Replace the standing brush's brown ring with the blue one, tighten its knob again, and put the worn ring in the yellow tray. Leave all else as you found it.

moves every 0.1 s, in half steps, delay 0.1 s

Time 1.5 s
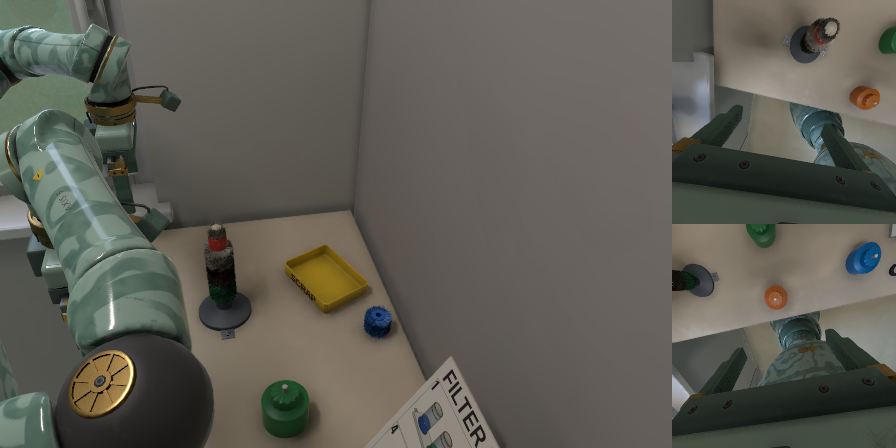C538 R436627361500600500523500403110e472578298 L422632435501600499524499403110e363593472

hold
B501496494
B502486479
B502475461
B502468450
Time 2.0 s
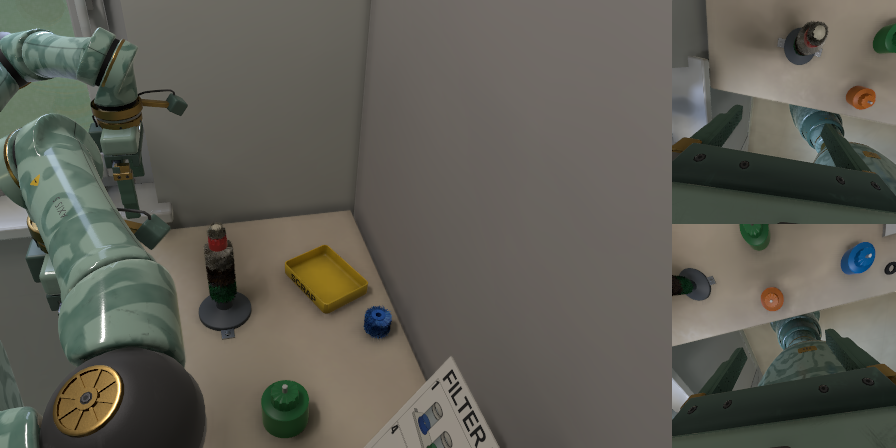C538 R438627356501600500520500402110e473578294 L427632430501600498520498402110e368593470

R501498492 L501496492 B503467450
B503474461
B501487480
hold
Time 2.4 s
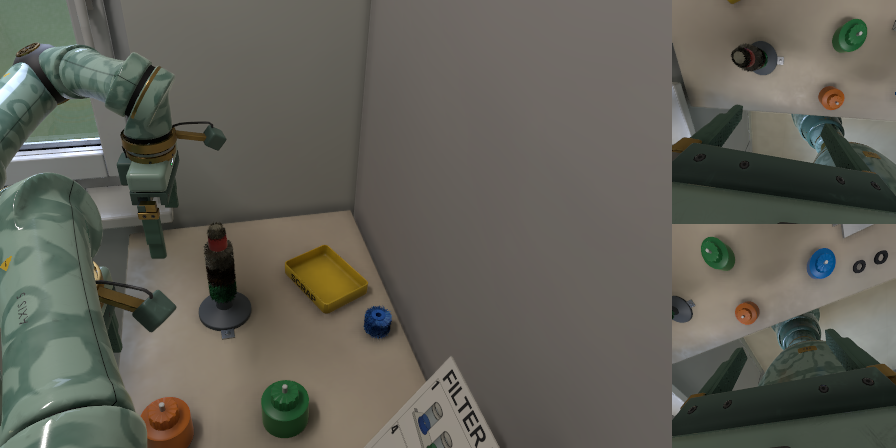C538 R445626333500600501507501400110e470578268 L444631408500600500507500400110e390593457

hold
hold
hold
hold
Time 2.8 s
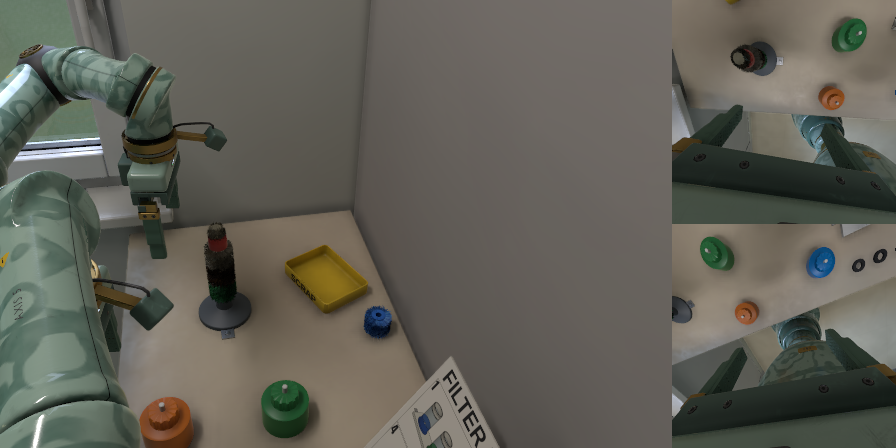C538 R445626334500600500507500400110e470578267 L443632410500600499507499400110e391593456

hold
hold
hold
hold
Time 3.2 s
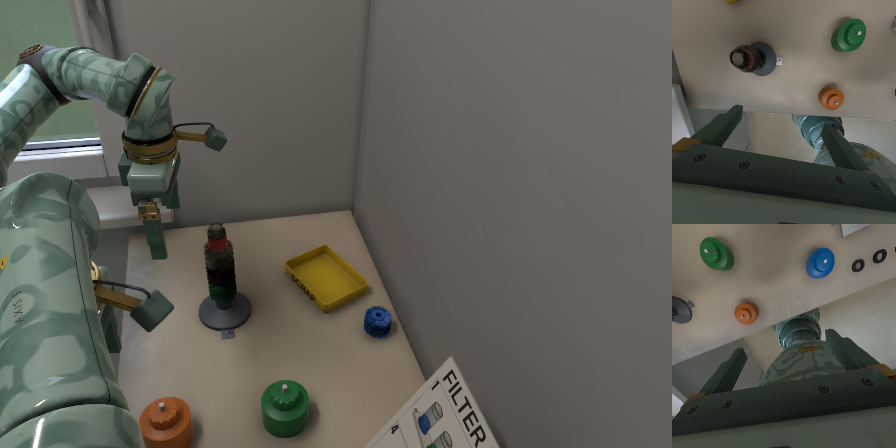C538 R445626334500600500507500400110e470578266 L443632410500600499507499400110e391593456

L507500510500542500460
L513500523500584500460
L516500529500604500460
L517500527500606500482
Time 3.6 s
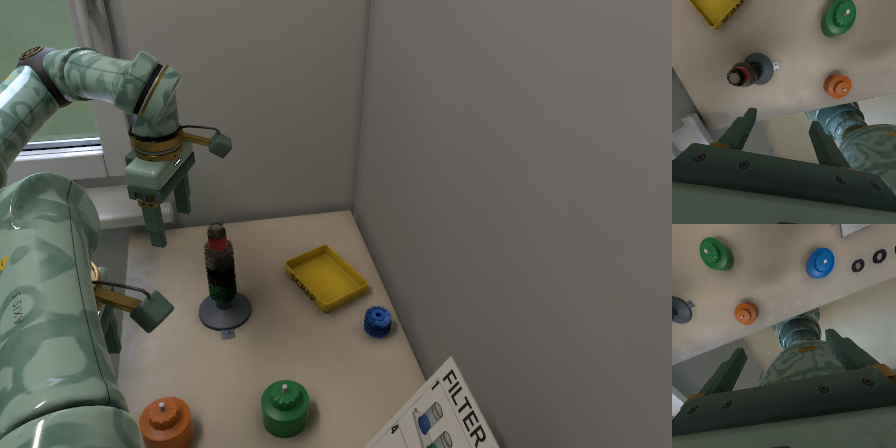C538 R445626334500600500507500400110e470578266 L445632412500600499479499402074e391594457

L517500527501608499500
L516500529501608499500
L515502527500606500500
L515502525500608500500
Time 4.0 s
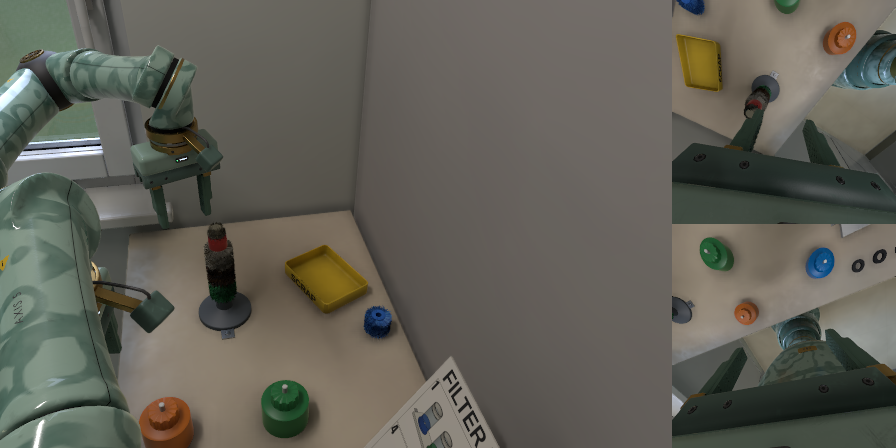C538 R445626334500600500507500400110e470578266 L449632419500600499412500453056e391595457

L515502525501608499500
L515504525501608499500
L515506525501606499500
L513506523500608500500
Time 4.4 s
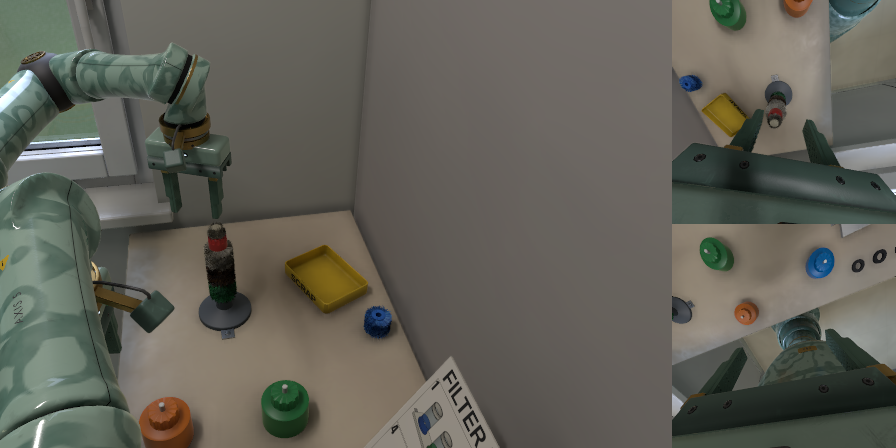C538 R445626334500600500507500400110e470578266 L452633424500600499404500529056e391596457

L512506522500608500500
L511508520500608500500
L512510519501608499500
L511512517501608499500
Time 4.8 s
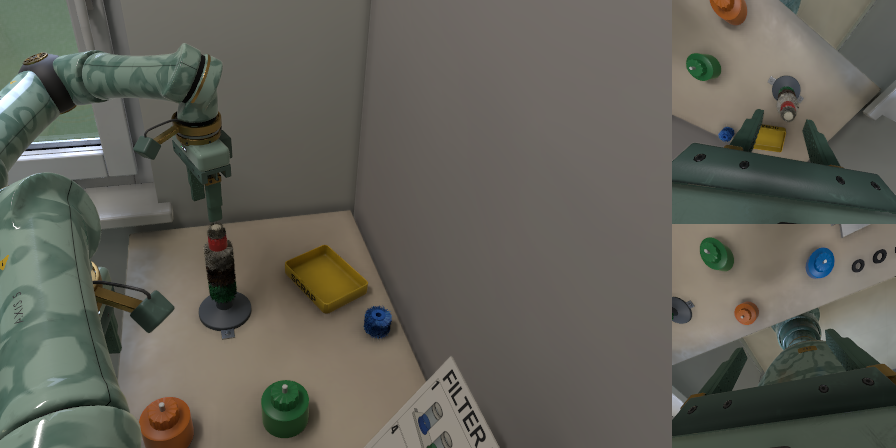C538 R445626334500600500507500400110e470578266 L454635429500600499452500588056e391596457

L509516516500608500500
L507520513500604500500
L504522507500590500500
L500522503500570500500
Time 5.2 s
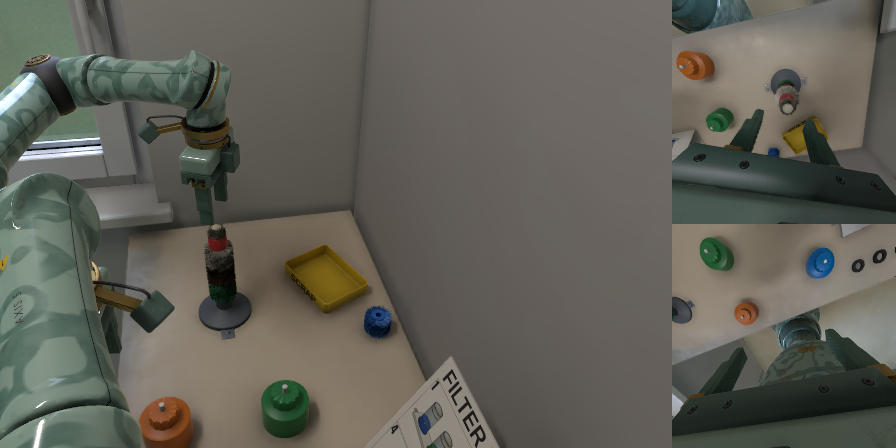C538 R445626334500600500507500400110e470578266 L456638432500600500525500597056e391597457

L500514500500540500500
hold
L500500500
hold
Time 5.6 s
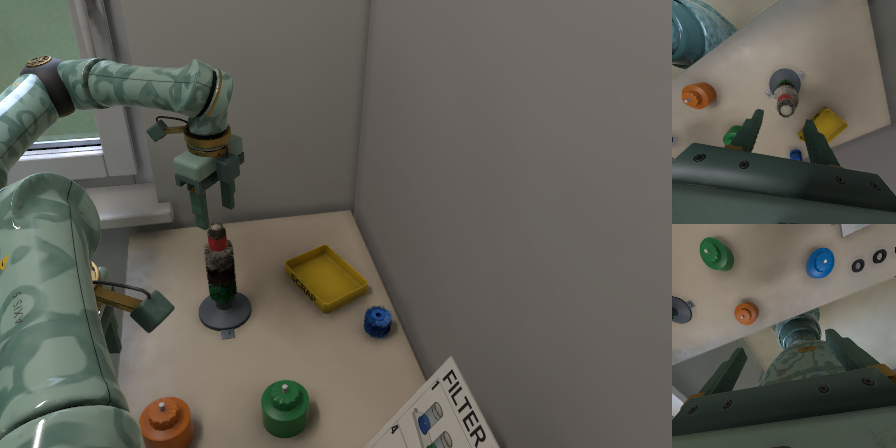C538 R445626334500600500507500400110e470578266 L456641432500600500548500588056e391598457

hold
hold
hold
L499498499
L499498496
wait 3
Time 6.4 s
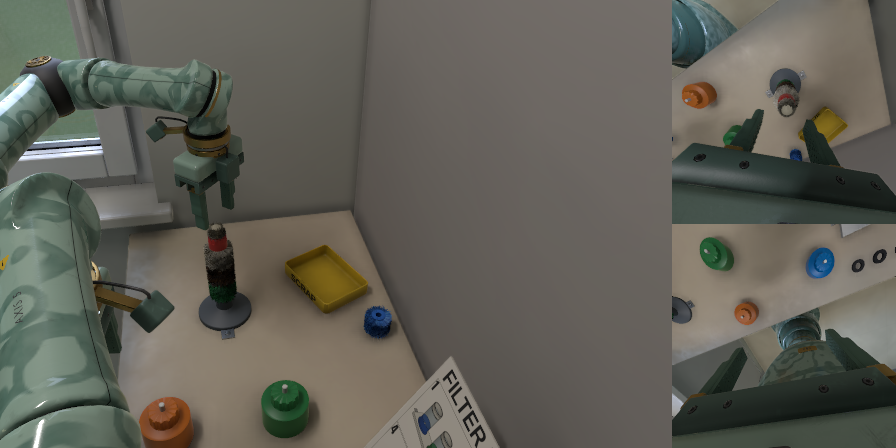C538 R445626334500600500507500400110e470578266 L456641432500600500548500588056e391598457

L496522504
L494544508
L496552507
L497552503
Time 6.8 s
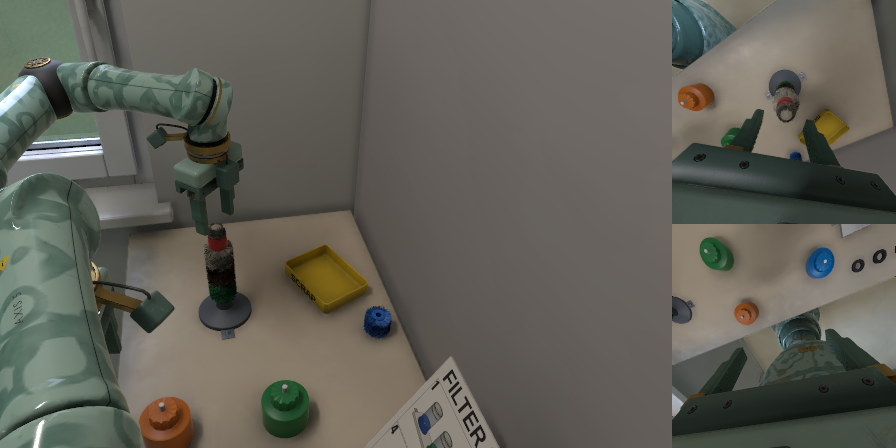C538 R445626334500600500507500400110e470578266 L456645433499600500548500588056e389599457

L500546500
L500536500
L499522499
hold
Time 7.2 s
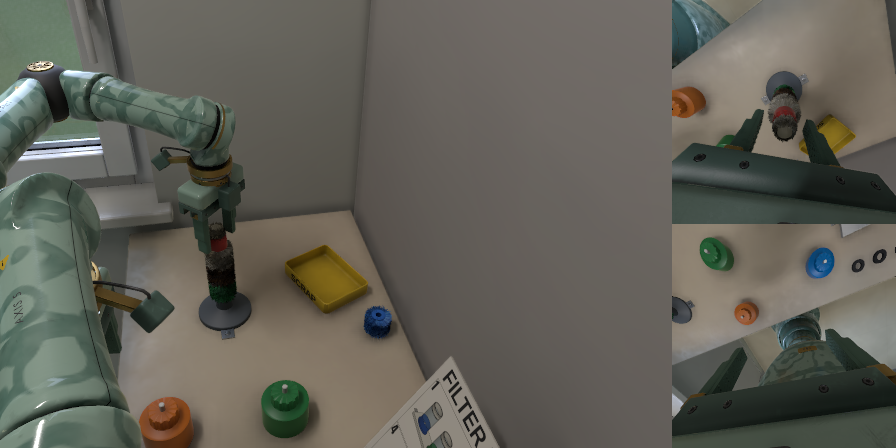C538 R445626334500600500507500400110e470578266 L456655433499600500548500588056e389600457

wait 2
L500498500
hold
L500496503
hold
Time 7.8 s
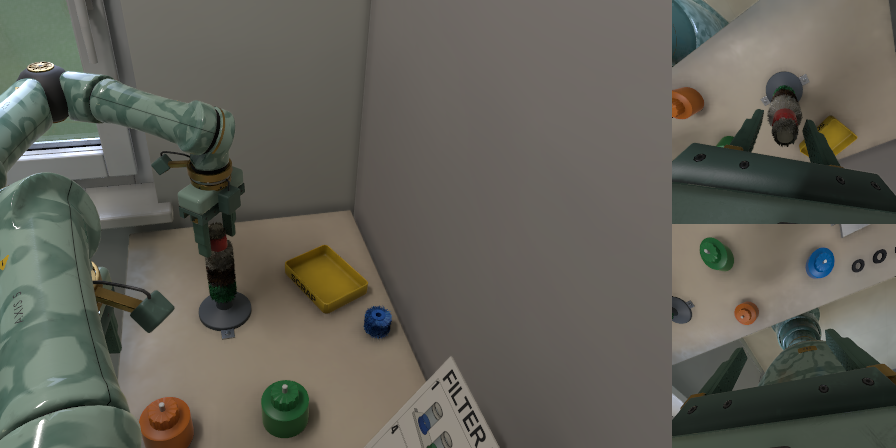C538 R445626334500600500507500400110e470578266 L455656433500600500548500588056e388600457

hold
hold
L499500499500500500460
L499500499500500500460
L500500500500500500460
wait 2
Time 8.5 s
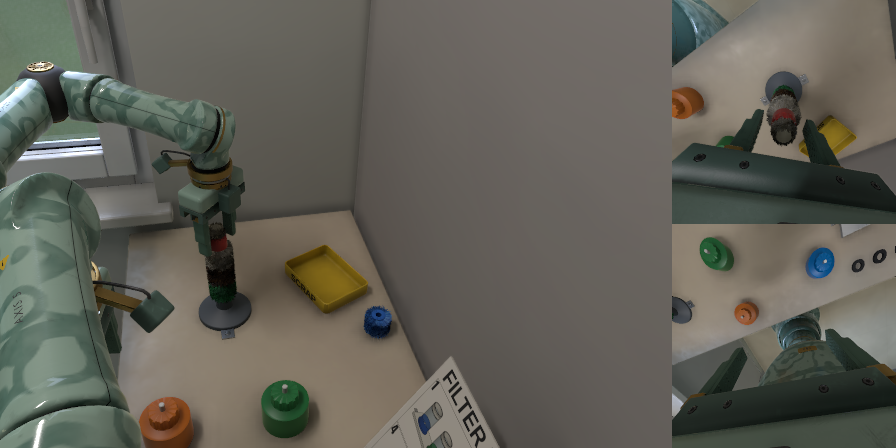C538 R445626334500600500507500400110e470578266 L456656434500600500548500588056e388600457

hold
L499498499500500500462
hold
L500498500501478499500
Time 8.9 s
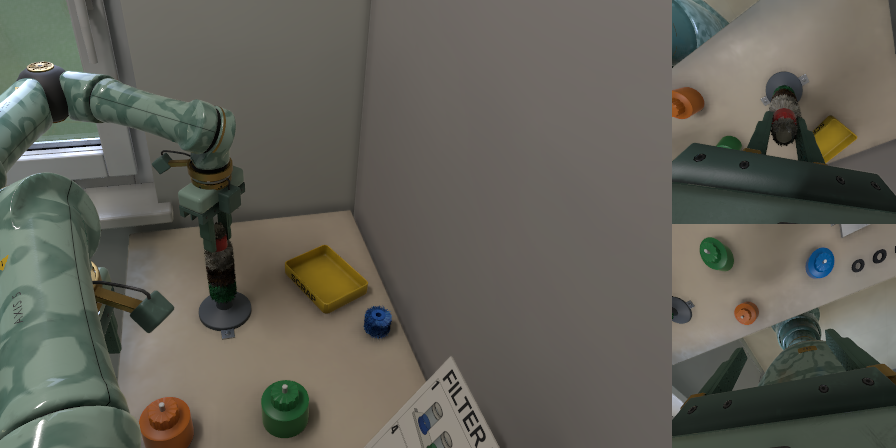C538 R445626334500600500507500400110e470578266 L456656434499600500548500588031e389600457

L500498500500436497500
L500498500500404497500
L500498500500392500500
L500498500500390500500
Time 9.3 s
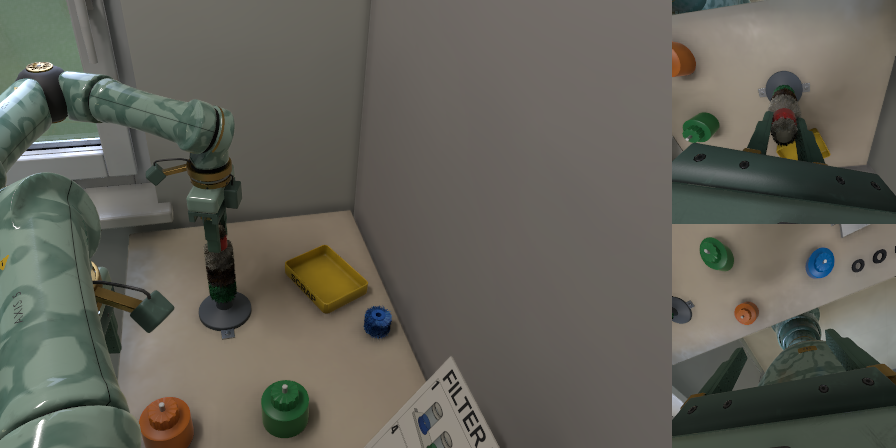C538 R445626334500600500507500400110e470578266 L456656434500600500500500600031e388600457

L499498499500392500500
L499498499500392500500
L499498499500392500500
L499498499500392500500
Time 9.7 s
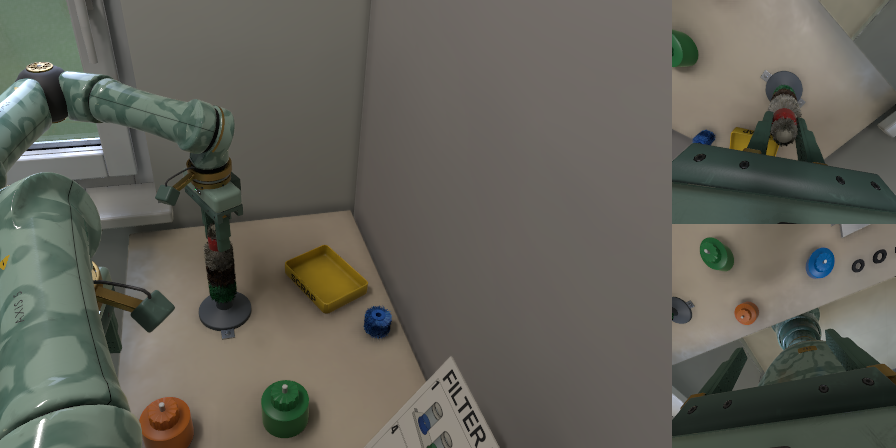C538 R445626334500600500507500400110e470578266 L455656434500600500430500571031e388600457

L499498499500392500500
L499498499500392500500
L500498497500392500500
L500498497500392500500
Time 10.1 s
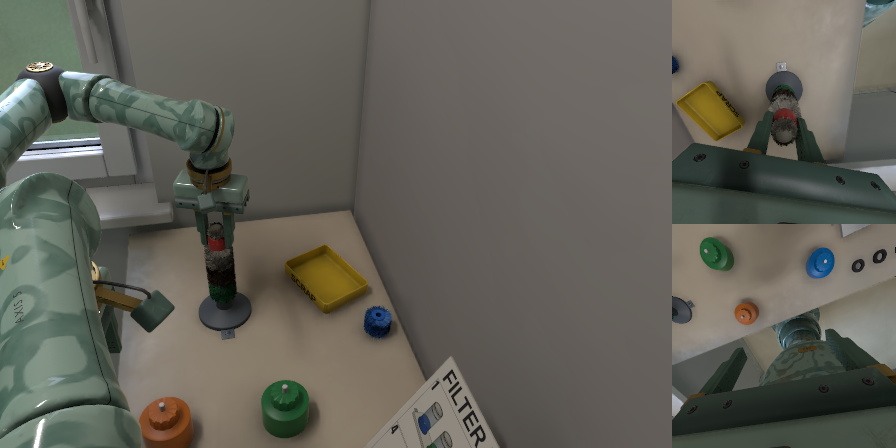C538 R445626334500600500507500400110e470578266 L455656434500600500400500501031e388600457

L500498497500392500500
L500498497500392500500
L500498497499392499500
L500498497499392499500
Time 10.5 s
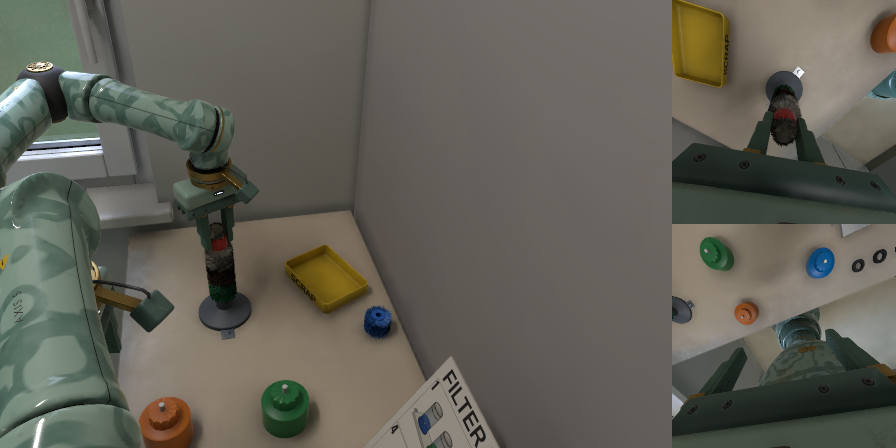C538 R445626334500600500507500400110e470578266 L455656434500600500429500429031e388600457

L501498499500392500500
L501498499500392500500
L501498499501392499500
L501498499501392499500
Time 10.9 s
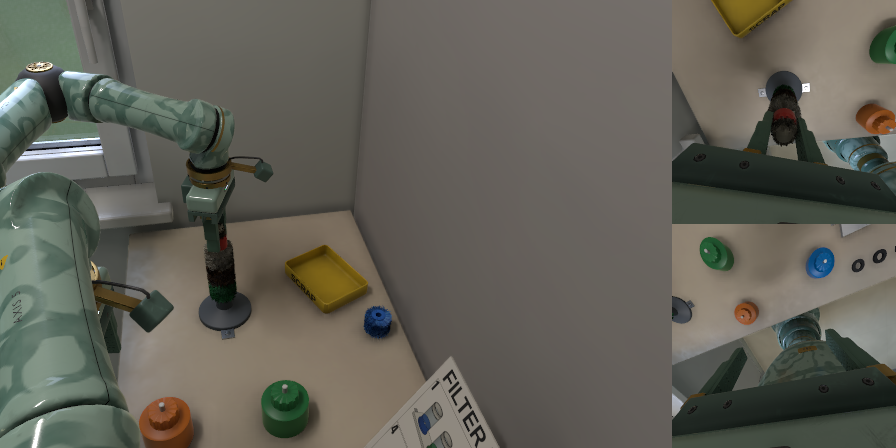C538 R444626334500600500507500400110e470578266 L455656434500600500499500400031e388600457

L501498499501390499500
L501498499501390499500
L501498499500390500500
L501496499500392500500
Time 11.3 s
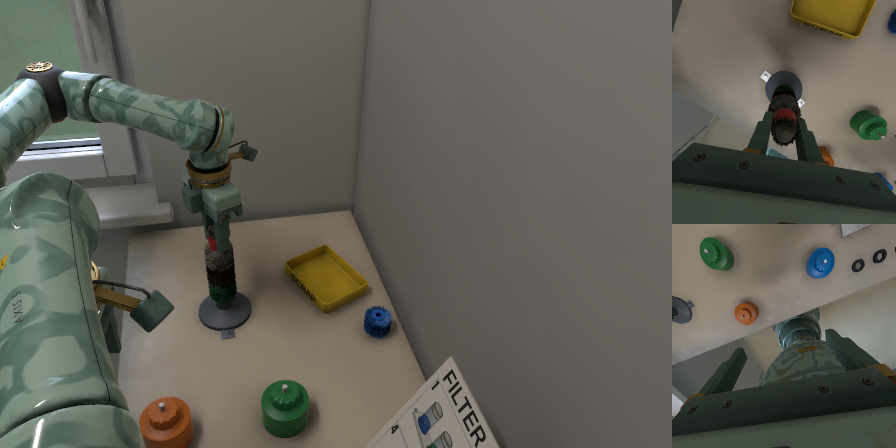C538 R445626334500600500507500400110e470578266 L455656434500600500571500429031e388600457

L501496499500394500500
L500496500500416500500
L500498500500456500500
hold
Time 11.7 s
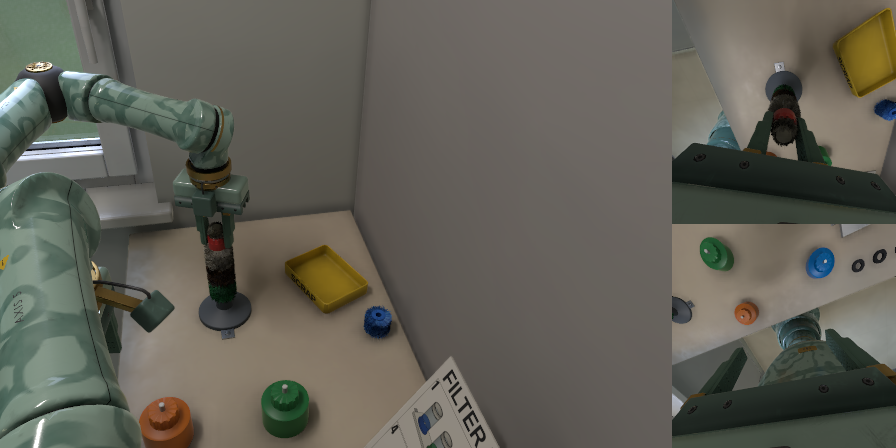C538 R445626334500600500507500400110e470578266 L455656434500600500599500483031e388600457

hold
L500498500500500500514
hold
hold
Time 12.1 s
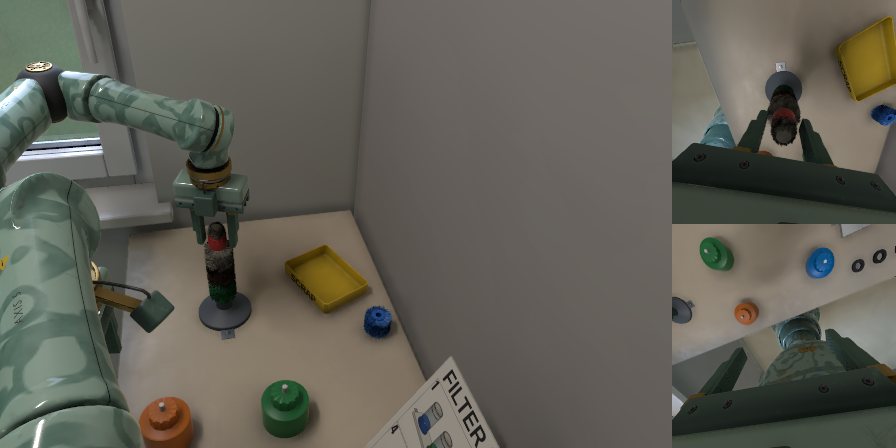C538 R445626334500600500507500400110e470578266 L455656434500600500599500489045e388600457

L499498499
L499498499500508500500
L500498500500544500500
L500500500500582500500
L500500500501602499500
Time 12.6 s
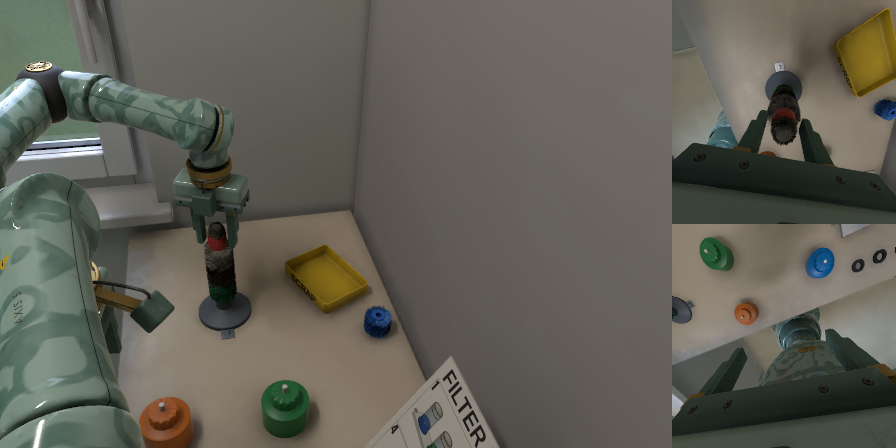C538 R445626334500600500507500400110e470578266 L455655434500600500597500477045e388600457

L499500499501606499500
L497498500501604501500
L500498500501606501500
L500500500500606500500
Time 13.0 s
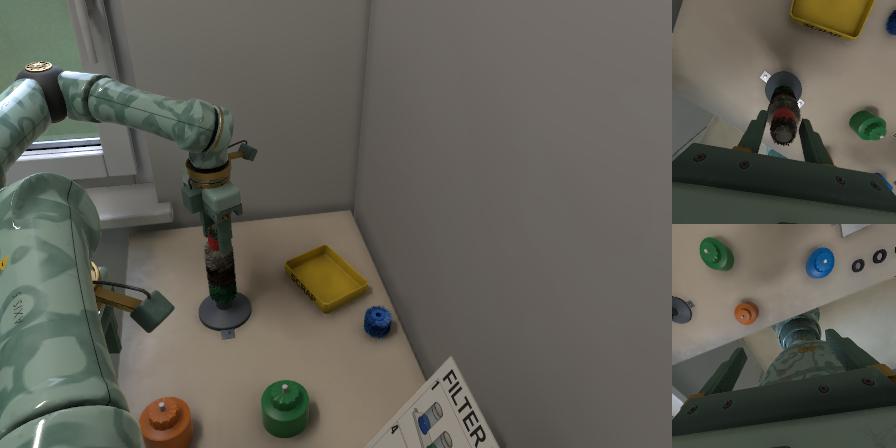C538 R445626334500600500507500400110e470578266 L455655434500600501555500417045e388600457

L500500500500608500500
L499498501500606500500
L499498501500608500500
L499500499500606500500
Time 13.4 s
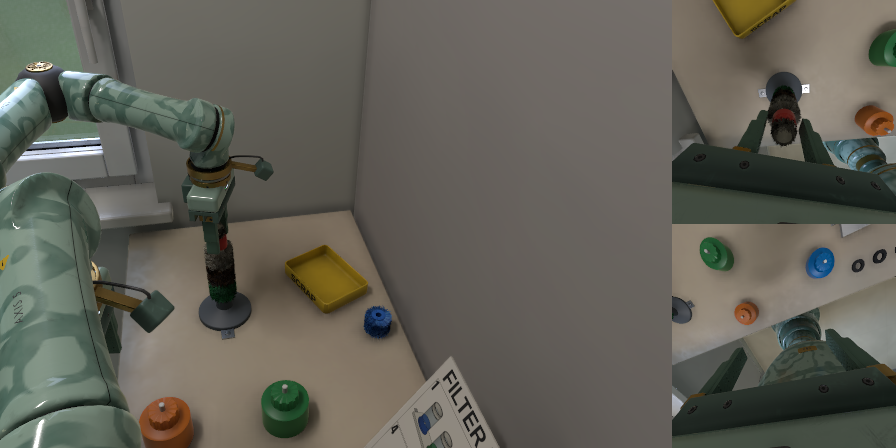C538 R445626334500600500507500400110e470578266 L456655434500600500481501402045e388600457

L499500499500608500500
L500498500501608499500
L499498501501606499500
L500500500500606500500
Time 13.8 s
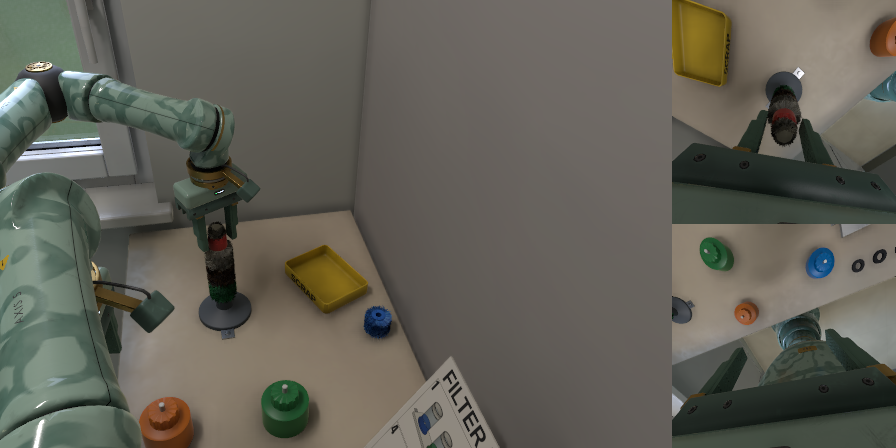C538 R445626334500600500507500400110e470578266 L455655434500600500418500443045e388600457

L500500500500606500500
L500500500500608500500
L497498500501606499500
L499498499501604499500
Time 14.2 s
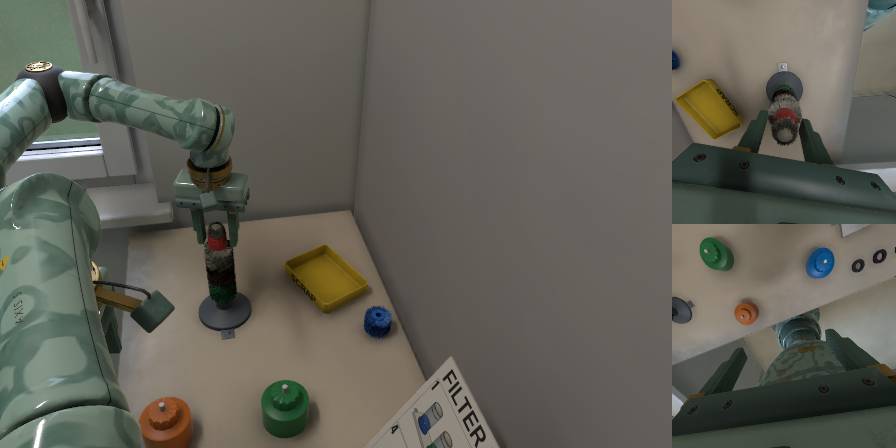C538 R445626334500600500507500400110e470578266 L456655434500600500400500507045e388600457

L500498500500606500500
L500500500501608501500
L500500500500608500500
L499498499500606500500
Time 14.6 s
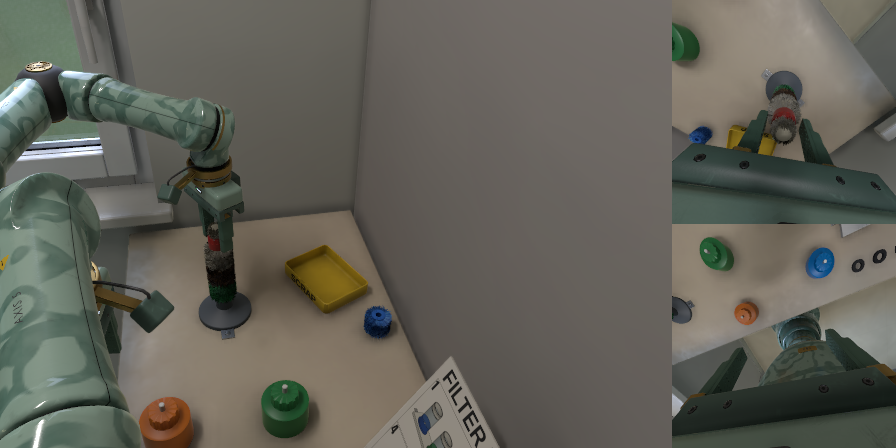C538 R445626334500600500507500400110e470578266 L455655434500600501441499580045e388600457

L497498500500604500500
L499500501500606500500
L500500500500600500500
L500498500500564500500
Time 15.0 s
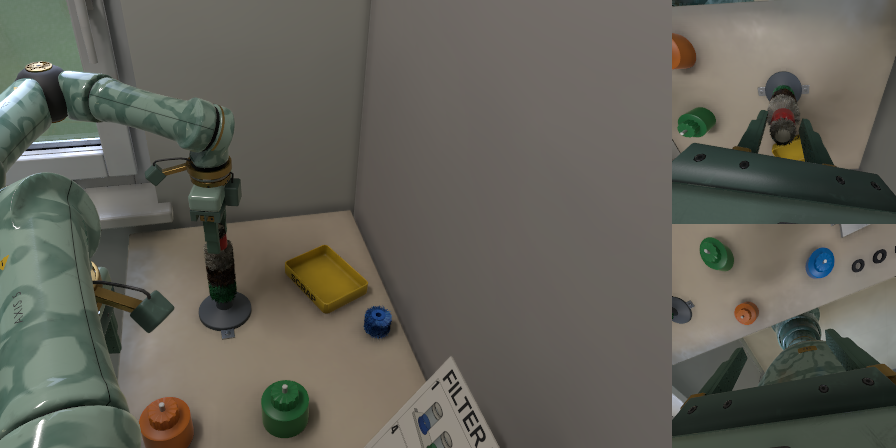C538 R445626334500600500507500400110e470578266 L455655435500600501513499599045e388600457

L499498499500524500500
hold
hold
hold
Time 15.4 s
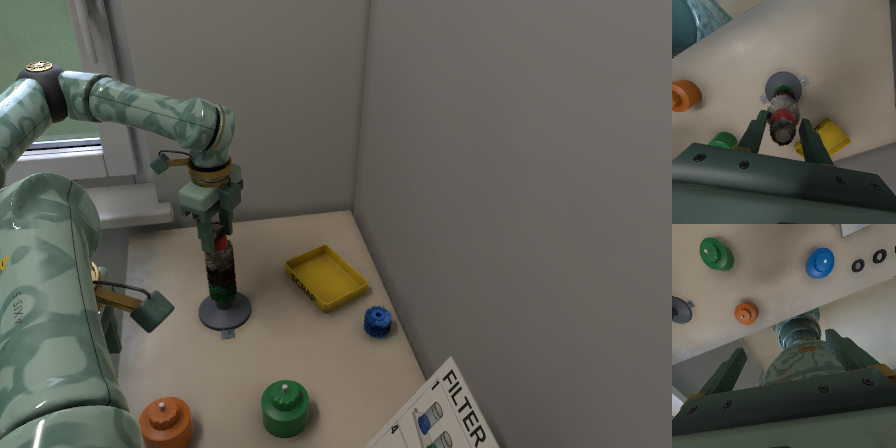C538 R445626334500600500507500400110e470578266 L455655434500600501541499591045e388600457

hold
L499500499
L499502499
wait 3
L500498500500500500460
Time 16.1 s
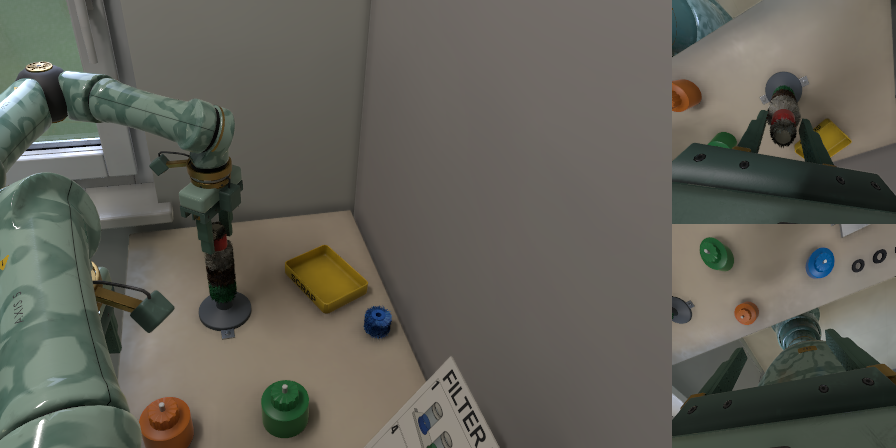C538 R445626334500600500507500400110e470578266 L455656434500600501541499591045e388600457

L500498500500500500460
L499498499501500499464
L500498500501500499500
L500498500501478499500
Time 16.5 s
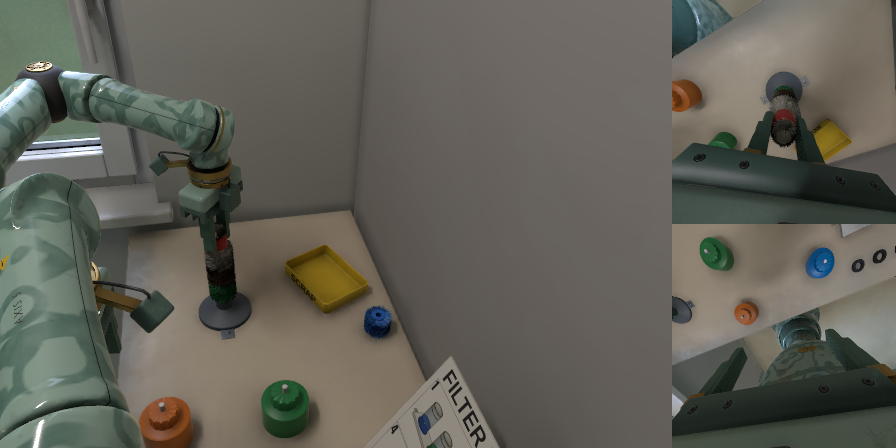C538 R445626334500600500507500400110e470578266 L455656434500600501541499591030e388600457

L500498500501436499500
L500498500501404499500
L500498500501396499500
L500498503501396499500
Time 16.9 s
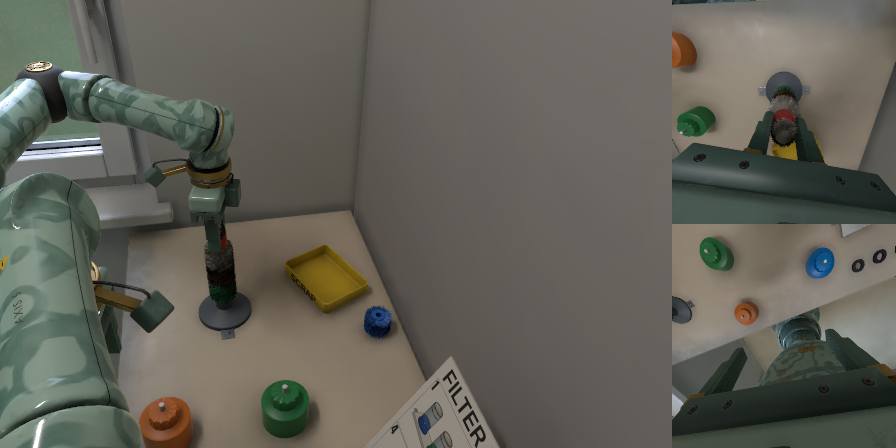C538 R445626334500600500507500400110e470578266 L455655434500600501493499600030e388600457

L500498503500394500500
L500498503500392500500
L500498503500394500500
L500498503500394500500
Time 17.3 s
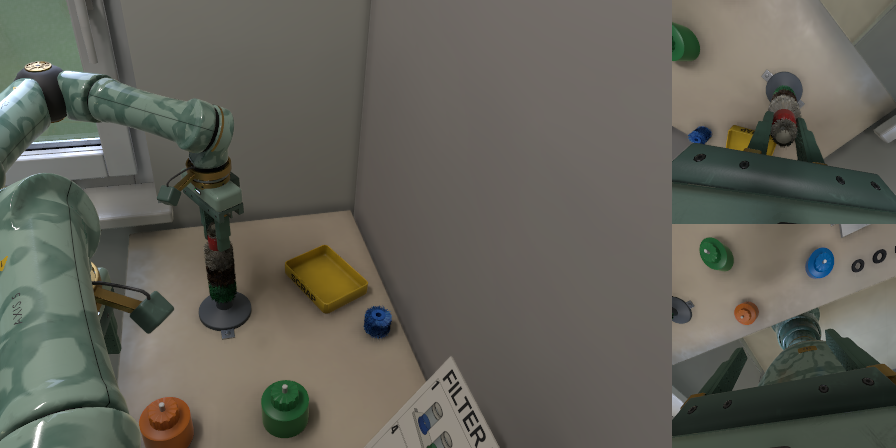C538 R445626334500600500507500400110e470578266 L455655434500600501432500574030e388600457

L500498503500392500500
L500498503500394500500
L500498503500392500500
L500498503500394500500
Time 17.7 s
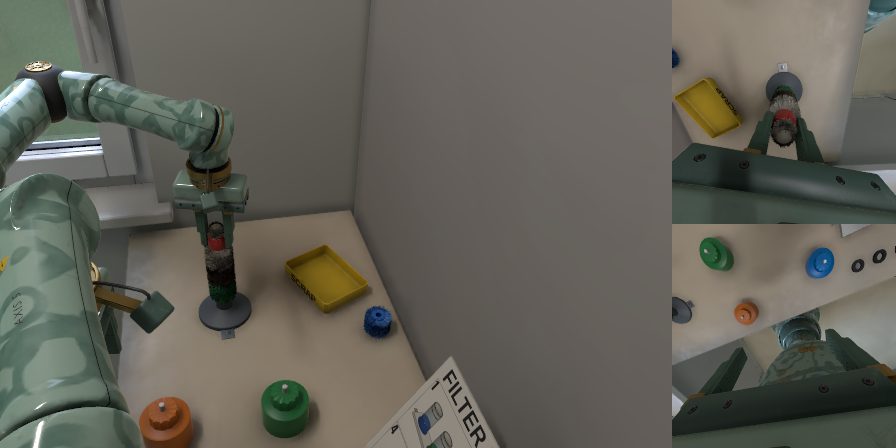C538 R445626334500600500507500400110e470578266 L455655434500600501400500496030e388600457

L498498504500394500500
L498498504500392500500
L498498504500394500500
L498498504500394500500
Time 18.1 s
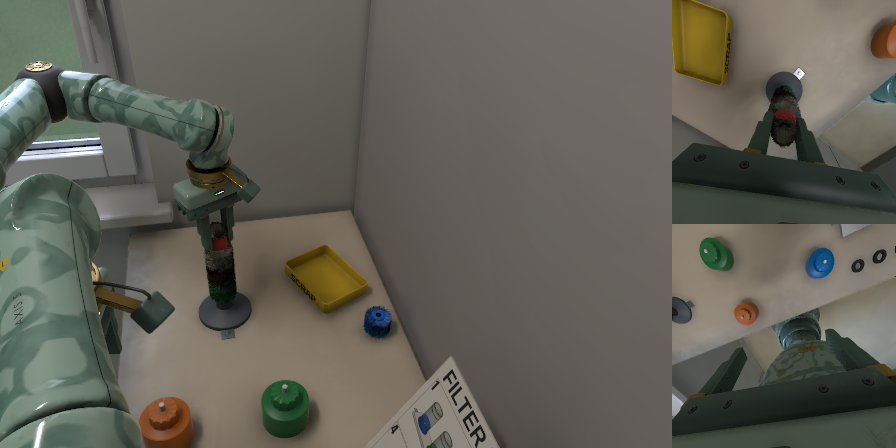C538 R445626334500600500507500400110e470578266 L456655434500600501432501427030e388600457

L498498504500394500500
L498498504500392500500
L497498503500394500500
L497498503500394500500
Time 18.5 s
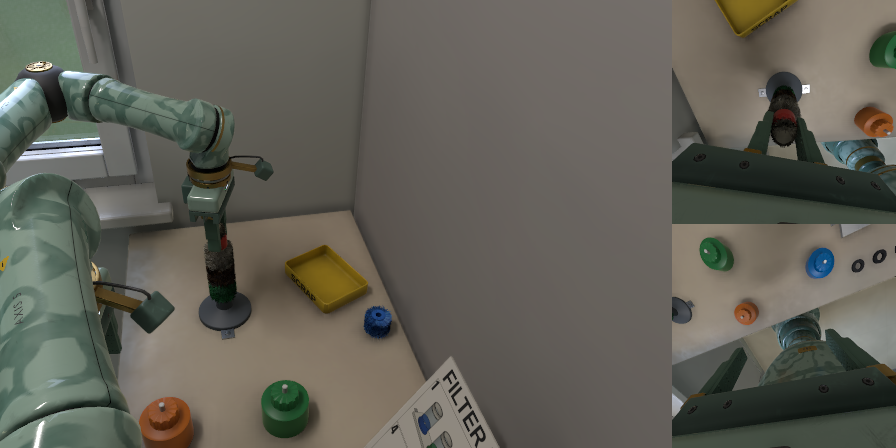C538 R445626334500600500507500400110e470578266 L456655434500600501502501400030e388600457

L497498503500394500500
L497498503500392500500
L497498503499394499500
L497498503499392499500
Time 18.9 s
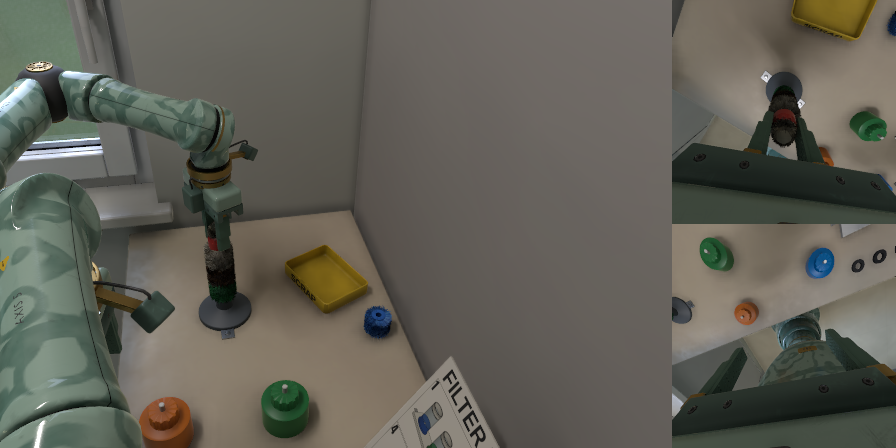C538 R445626334500600500507500400110e470578266 L456655434500600501571501430030e388600457

L499498501499394499500
L499498501499418499500
L500498503499458499500
hold
